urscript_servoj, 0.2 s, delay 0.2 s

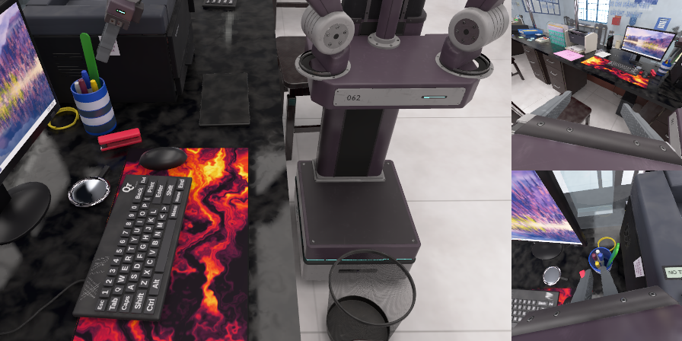R joints 73 25 73 -4 53 9, 204 -703 970, 9 -49 -87, -98 -18 0, 19. L joints 38 8 110 62 84 55, 423 176 1027, 45 -77 -46, -89 -45 -11, 110. Torso joints 489. Camera 1072 -372 1458, -71 0 -70, 1 100 0
servoj([1.2701, 0.4430, 1.2679, -0.0748, 0.9164, 0.1552]) # right
rq_move(211) # right
servoj([0.6569, 0.1410, 1.9123, 1.0895, 1.4599, 0.9628]) # left
rq_move(0) # left
set_torso([0.489])

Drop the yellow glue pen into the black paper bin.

servoj([1.2799, 0.5640, 1.1580, -0.0707, 0.8975, 0.1444]) # right
